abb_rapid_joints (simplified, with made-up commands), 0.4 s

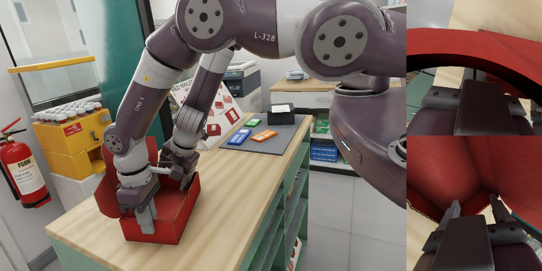R joints -26 59 5 86 -67 24 12, 578 -30 59, 46 -19 -87, 85 -21 49, 72. L joints -3 68 -7 79 0 41 4, 565 159 51, 0 0 -100, 1 -100 0, 9. Torso joints 783. Base. Camera 284 551 432, 28 -89 -37, -96 -24 -14
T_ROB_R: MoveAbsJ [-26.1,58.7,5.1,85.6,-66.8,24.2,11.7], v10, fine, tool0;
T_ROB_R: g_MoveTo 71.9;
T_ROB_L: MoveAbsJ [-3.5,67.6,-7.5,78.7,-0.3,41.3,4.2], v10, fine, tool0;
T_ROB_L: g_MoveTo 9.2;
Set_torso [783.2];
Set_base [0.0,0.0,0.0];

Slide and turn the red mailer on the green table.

T_ROB_R: MoveAbsJ [-25.8,59.3,4.6,85.2,-65.2,24.0,10.2], v20, fine, tool0;
T_ROB_R: g_MoveTo 71.7;
T_ROB_L: MoveAbsJ [-3.3,68.3,-7.5,78.1,-0.4,41.6,4.3], v20, fine, tool0;
T_ROB_L: g_MoveTo 0.0;
Set_base [4.9,-11.7,1.7];
